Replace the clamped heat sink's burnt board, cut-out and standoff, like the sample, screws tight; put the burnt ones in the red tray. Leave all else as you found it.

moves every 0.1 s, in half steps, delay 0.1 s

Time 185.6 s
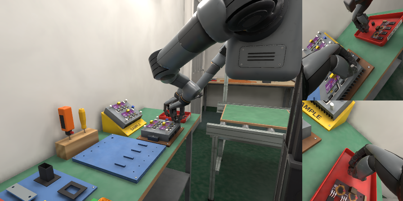C514 R530598549500600500412500547009t517534623i525564625m506556623r486543556e613492515 L536591493500600501568500427000t517462623i524444624m506447624r486457557e510507404

R497502504m500515501r500497506 L490524503
R497492504t500495501i500503500m500506501r500498506 L494524506
R498482505m500500501r500499505 L498524505
R506464511i500499500r500500504 L502524504
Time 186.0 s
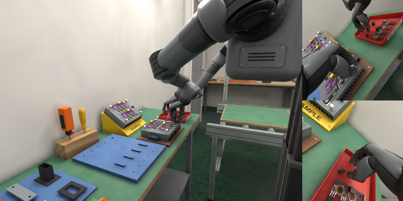C514 R530597549500600500412500547028t517526623i526570624m506570624r487540563e613491515 L536591493500600500568500427000t517463623i524445624m506447624r486457557e510507404

R520452516 L503524501
R546450527 L501524497
R568460534 L499524494
R572470537 L498524496
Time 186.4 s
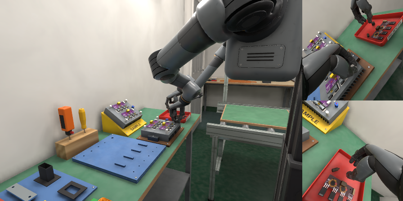C514 R537586552500600501412500547028t517525624i526569624m506569625r487540566e618481516 L536591493500600501568501427000t517462623i524444624m506447624r486457557e510507404

R562478531 L496524500
R541486521
R524494515
R510500510 L496524502
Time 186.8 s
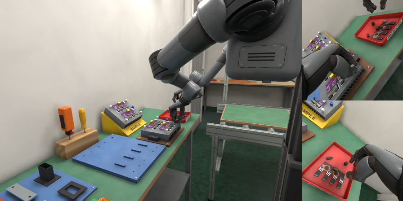C514 R549581557500600501412500547028t517525624i526569624m506569625r487540566e627476514 L536591493500600501568501427000t517462623i524444624m506447624r486457557e510507404

hold
hold
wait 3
R497508506
R496508509
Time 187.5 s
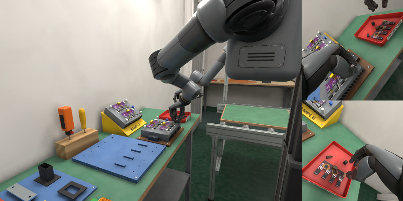C514 R550581558500600500412500547028t517525624i526569624m506569625r487540566e628475514 L536591493500600500568501427000t517462623i524444624m506447624r486457557e510507404

R495508507
hold
hold
hold
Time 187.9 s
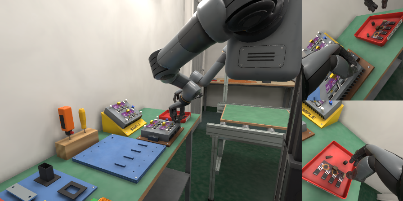C514 R550582558500600500412500547028t517525624i526569624m506569625r487540566e628476514 L536591493500600500568500427000t517462623i524444624m506447624r486457557e510507404

L496516500
L496510500
L496504502
L496498502
hold
